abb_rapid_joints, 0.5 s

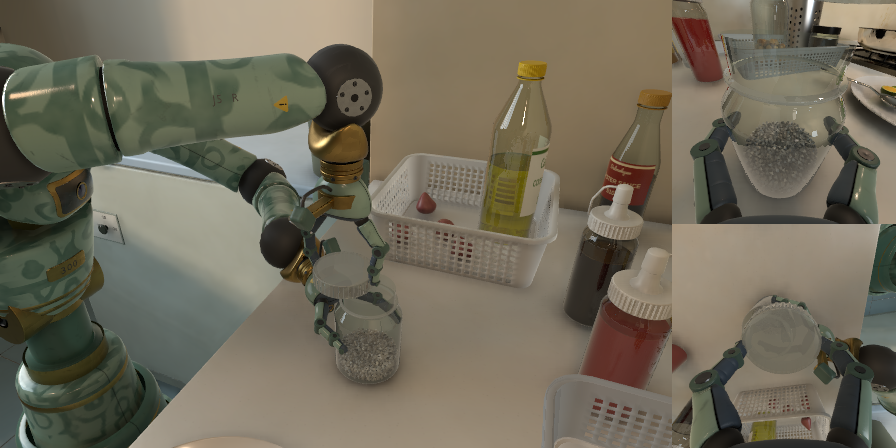R joints 114 1 -109 47 117 -90 -131, 505 8 136, -1 0 -100, -99 11 1, 53, tips 0 -34 96, 0 30 97. L joints 50 34 -60 103 -1 -32 146, 528 21 51, 85 -49 -17, -50 -87 0, 63, tips 0 36 96, 0 -37 97. Torso joints 356. Camera 657 -338 392, -36 80 -48, 91 40 -2
T_ROB_R: MoveAbsJ [113.6,0.8,-109.1,46.7,116.5,-89.7,-130.9], vmax, fine, tool0;
T_ROB_R: g_MoveTo 53.0;
T_ROB_R: Set_thumb [0.0,-33.7,96.3];
T_ROB_R: Set_index [0.0,30.2,96.6];
T_ROB_L: MoveAbsJ [49.8,34.0,-59.7,102.7,-0.9,-31.6,146.1], vmax, fine, tool0;
T_ROB_L: g_MoveTo 62.6;
T_ROB_L: Set_thumb [0.0,36.0,96.3];
T_ROB_L: Set_index [0.0,-37.4,97.0];
Set_torso [356.0];

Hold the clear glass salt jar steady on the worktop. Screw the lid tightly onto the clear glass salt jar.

T_ROB_R: MoveAbsJ [111.6,-1.7,-107.8,42.3,114.5,-90.5,-142.2], vmax, fine, tool0;
T_ROB_R: g_MoveTo 38.3;
T_ROB_R: Set_thumb [0.0,5.1,81.6];
T_ROB_R: Set_index [0.0,-18.0,67.7];
T_ROB_L: MoveAbsJ [46.5,33.9,-58.7,106.9,-3.6,-34.4,146.2], vmax, fine, tool0;
T_ROB_L: g_MoveTo 47.7;
T_ROB_L: Set_thumb [0.0,-1.1,86.8];
T_ROB_L: Set_index [0.0,16.4,73.3];
